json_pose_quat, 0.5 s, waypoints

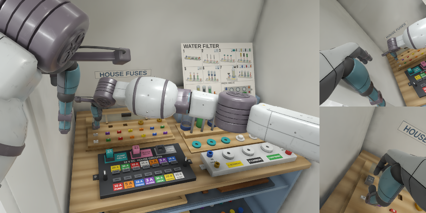R 952 241 69, 5 13 -99, 98 -17 3, 20, tips 24 30 133, 25 86 135, 9 54 93. L 575 360 410, 25 9 -96, -97 9 -24, 119, tips 22 14 152, 30 -130 154, 6 -130 154. Base. Camera 132 362 650, 75 -41 -52, -44 -90 7
{"right": {"position": [0.952, 0.241, 0.069], "rotation": [0.033, -0.763, -0.642, -0.063], "gripper": 0.020, "thumb": [0.024, 0.030, 0.133], "index": [0.025, 0.086, 0.135], "middle": [0.009, 0.054, 0.093]}, "left": {"position": [0.575, 0.360, 0.410], "rotation": [0.123, -0.672, 0.729, -0.051], "gripper": 0.119, "thumb": [0.022, 0.014, 0.152], "index": [0.030, -0.130, 0.154], "middle": [0.006, -0.130, 0.154]}, "base": [0.000, 0.000, 0.000]}

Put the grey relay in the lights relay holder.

{"right": {"position": [0.973, 0.240, 0.054], "rotation": [0.028, -0.762, -0.643, -0.072]}}
